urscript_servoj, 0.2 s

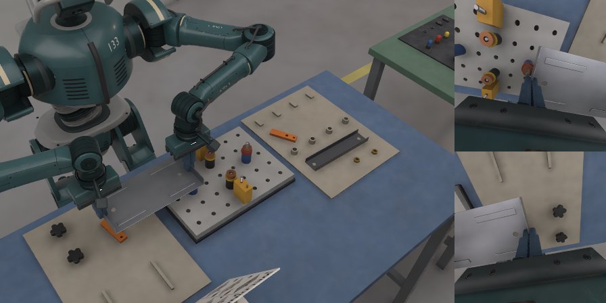R joints 87 47 -87 120 -91 92 74, 382 -159 994, 0 0 -100, -1 -100 0, 1. L joints 96 36 -97 116 93 -84 79, 385 102 992, 0 -1 -100, -1 -100 1, 1. Torso joints 429. Base. Camera 1126 -390 1971, -53 45 -72, 62 78 3
servoj([1.5127, 0.8181, -1.5124, 2.0993, -1.5964, 1.6011, 1.2855]) # right
rq_move(252) # right
servoj([1.6683, 0.6232, -1.6946, 2.0207, 1.6187, -1.4712, 1.3825]) # left
rq_move(252) # left
set_torso([0.429])
set_base([0.000, 0.000, 0.0000])

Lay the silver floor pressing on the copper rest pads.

servoj([1.5127, 0.8213, -1.5112, 2.1021, -1.5969, 1.6013, 1.2809]) # right
rq_move(255) # right
servoj([1.6680, 0.6337, -1.6899, 2.0223, 1.6244, -1.4691, 1.3756]) # left
rq_move(255) # left
set_base([0.000, 0.001, 0.0000])
